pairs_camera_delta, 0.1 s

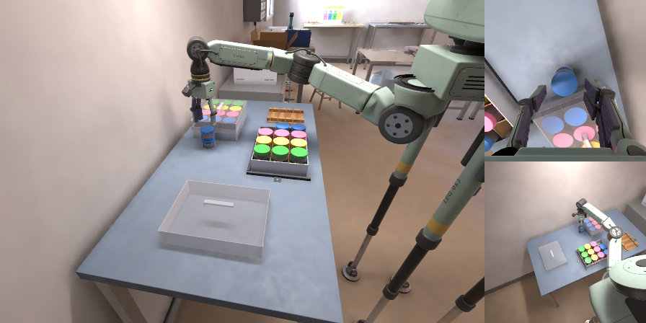R -140 -161 897, 1 82 58, -82 -32 47, 66. Base. Camera 506, -1 -82 -58

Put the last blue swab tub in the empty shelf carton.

position x=+0 y=+3 z=+2 | base forward=+0 left=+0 turn_left=+0.0
